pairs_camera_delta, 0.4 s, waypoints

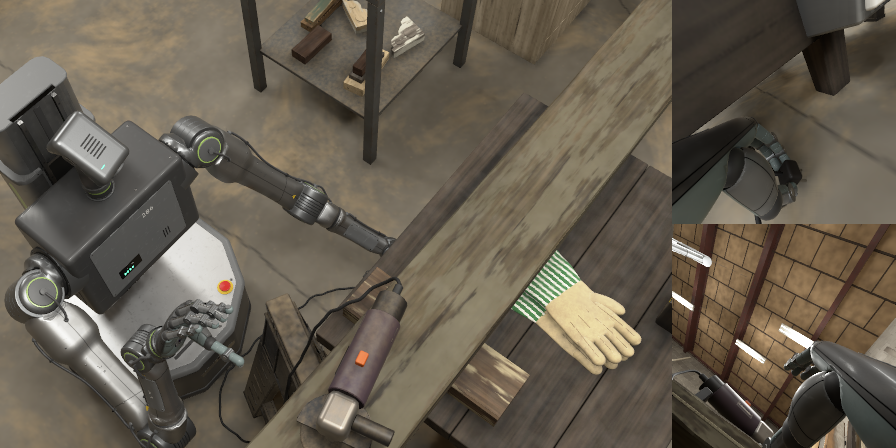R -193 206 1512, 88 24 -40, -9 -75 -66, 114, tips 18 -13 147, 25 124 148, 5 125 149, -15 125 145, -33 123 122. L 207 289 2633, -6 53 84, -60 -70 40, 27, tips 19 -37 147, 25 -82 149, 5 -82 149, -15 -76 145, -33 -79 130. Camera 2484, -1 -48 -87

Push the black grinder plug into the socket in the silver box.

R: position x=+0 y=+0 z=+0 thumb thumb_x=+0 thumb_y=+0 thumb_z=+0 index index_x=+0 index_y=+0 index_z=+0 ring ring_x=+0 ring_y=+0 ring_z=+0 | L: position x=-9 y=-10 z=-2 rotation rx=-0.6 ry=+4.2 rz=+0.1 grip=-15 thumb thumb_x=+4 thumb_y=-40 thumb_z=-19 index index_x=+0 index_y=+28 index_z=-10 middle middle_x=+0 middle_y=+15 middle_z=-5 ring ring_x=+0 ring_y=+0 ring_z=+0 little little_x=+0 little_y=+0 little_z=+0
